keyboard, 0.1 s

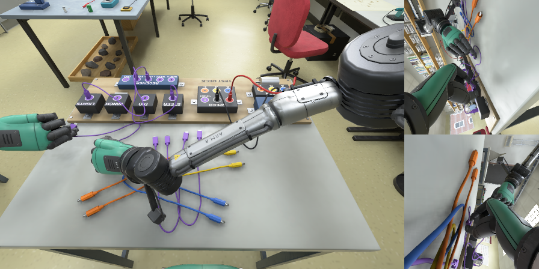R -210 385 266, -20 56 80, -98 -6 -21, 3, tips 16 34 125, 16 57 126, 7 45 63, -10 43 56, -22 42 51. L -336 344 300, 15 55 82, -99 3 17, 3, tips 16 -34 125, 16 -59 126, 6 -45 63, -10 -43 56, -22 -42 51. Base. Head 0 40. Camera 400, 0 77 64, 100 0 0

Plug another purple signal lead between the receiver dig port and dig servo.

R> d1 r1 w1 z8 thumb 0 -7 -1 index -1 6 -1 middle 0 -1 3 ring 0 -1 4 L> x3
